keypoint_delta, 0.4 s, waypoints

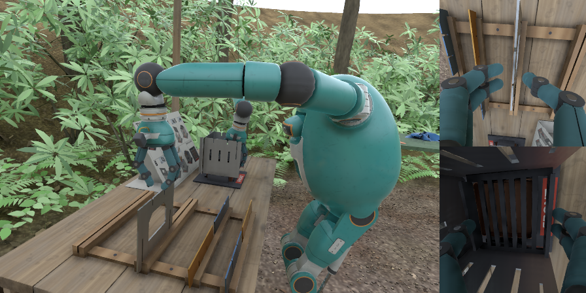R 70 349 1132, -16 97 18, 95 20 -23, 103, tips 0 -60 147, 12 60 148, -12 60 147. L -130 248 581, 7 100 -2, -97 7 25, 25, tips 0 22 145, 12 -20 146, -12 -20 146. Base. Camera 448, 2 25 97, 100 -6 0

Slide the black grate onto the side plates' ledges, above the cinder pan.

R485500503493499502508502499t500496499i500503499m500504499 L500500500496500502504500499t500500500i500500500m500500500
